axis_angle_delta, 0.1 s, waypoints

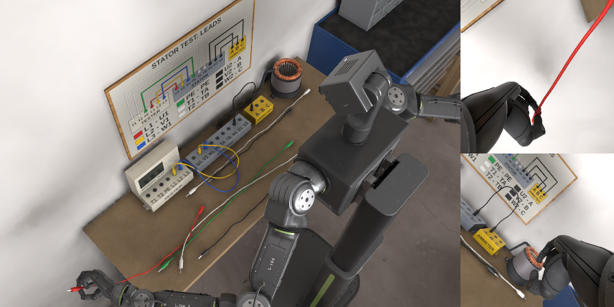R 330 -343 1021, 51 -5 -86, 86 7 51, 8, tips 14 25 90, 15 54 92, 5 36 62, -8 34 55, -18 33 50. L 360 752 1115, 47 86 -19, -87 42 -26, 1, tips 12 -29 89, 15 -49 92, 5 -38 52, -8 -36 47, -18 -35 42. Base. Camera -180 704 2383, 37 -38 -85, -72 -70 1

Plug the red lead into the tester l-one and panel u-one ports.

right position: 0.0 0.0 0.0; rotation: 0.87 0.22 0.44 0.6; gripper: 0.8; thumb: 0.0 -0.1 0.0; index: 0.0 0.0 0.0; middle: 0.0 0.0 0.0; ring: 0.0 0.0 0.0; little: 0.0 0.0 0.0
left position: 0.4 -4.6 5.8; rotation: 0.48 -0.74 -0.48 12.3; gripper: 0.0; thumb: 0.3 -1.4 -0.8; index: 0.3 1.3 -0.8; middle: 0.0 0.0 0.1; ring: 0.0 0.0 0.0; little: 0.1 0.1 0.1
base: 0.0 0.0 0.0
